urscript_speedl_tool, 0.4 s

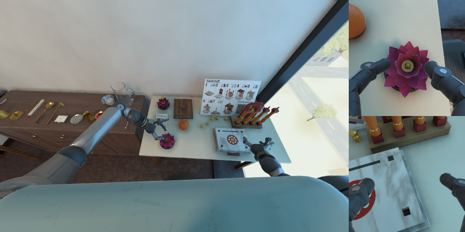R 517 725 294, 26 57 78, 95 -1 -31, 83, tips 0 -51 145, 23 102 129, 0 50 147, -23 102 129. L -72 700 337, 67 74 -10, -14 0 -99, 42, tips 0 31 145, 23 -99 132, 0 -28 147, -23 -104 128. Base. Camera 838, 0 83 56, 100 0 0

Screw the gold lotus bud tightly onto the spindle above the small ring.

speedl(in_tool([0.000, 0.000, 0.000, 0.00, 0.00, 0.00]), a=5) # right
rq_move(85) # right
set_thumb([0.000, 0.000, 0.000]) # right
set_index([0.000, 0.000, 0.000]) # right
set_middle([0.000, 0.000, 0.000]) # right
set_ring([0.000, 0.000, 0.000]) # right
speedl(in_tool([-0.051, -0.040, -0.105, -0.52, -0.53, 0.74]), a=5) # left
rq_move(171) # left
set_thumb([0.000, -0.002, -0.001]) # left
set_index([0.000, -0.002, -0.002]) # left
set_middle([0.000, 0.000, 0.000]) # left
set_ring([0.000, 0.000, 0.000]) # left
set_base([0.000, 0.000, 0.000])
